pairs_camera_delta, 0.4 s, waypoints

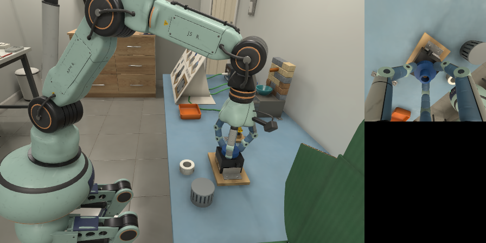R 134 74 590, -5 86 50, -98 4 -17, 39, tips 0 -28 146, 24 13 146, -23 15 146. Base. Camera 431, 4 -86 -50

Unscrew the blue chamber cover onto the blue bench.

position x=+0 y=-2 z=-1 rotation rx=+1.1 ry=-23.6 rz=-13.7 grip=-15 thumb thumb_x=+0 thumb_y=+29 thumb_z=-15 index index_x=-35 index_y=-20 index_z=-24 middle middle_x=+35 middle_y=-21 middle_z=-24 | base forward=+0 left=+0 turn_left=+0.0
